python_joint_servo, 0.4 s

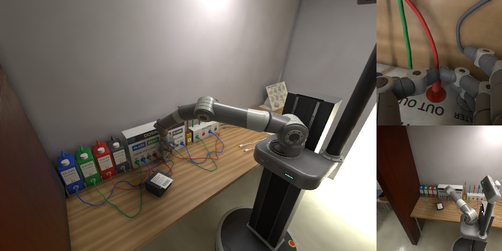R joints 46 75 -31 60 3 61 -86, 332 -643 43, -23 -10 -97, 97 1 -23, 0, tips 0 -11 157, 30 48 183, 0 7 163, -30 31 178. Torso joints 861. Base. Camera 816 269 841, -51 -71 -48, -81 59 -1
arm.servo_j([0.805, 1.303, -0.538, 1.051, 0.053, 1.066, -1.507])
arm.gripper.move(0.000)
arm.move_thumb(0.000, -0.011, 0.157)
arm.move_index(0.030, 0.048, 0.183)
arm.move_middle(0.000, 0.007, 0.163)
arm.move_ring(-0.030, 0.031, 0.178)
torso.move(0.861)
base.move(0.000, 0.000, 0.000)

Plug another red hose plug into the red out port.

arm.servo_j([0.800, 1.290, -0.539, 1.055, 0.043, 1.031, -1.529])
arm.move_thumb(0.000, -0.004, 0.153)
arm.move_index(0.030, 0.048, 0.182)
arm.move_middle(0.000, -0.008, 0.152)
